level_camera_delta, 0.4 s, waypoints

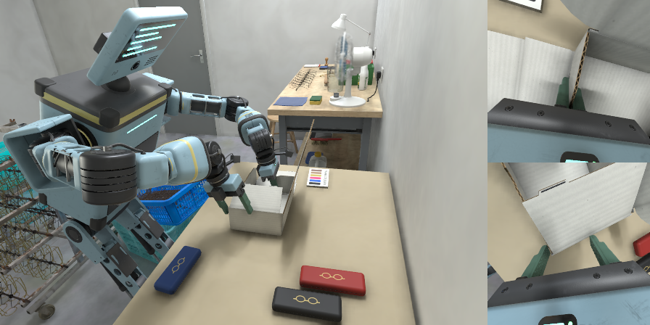R -64 545 767, 33 94 5, 84 -27 -46, 77. L 76 615 970, 25 97 -7, -26 -1 -96, 3. Base. Camera 1452, -4 45 89, 100 8 0

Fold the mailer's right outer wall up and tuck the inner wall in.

R512514522494492520496 L500514498501502502497 B500500500
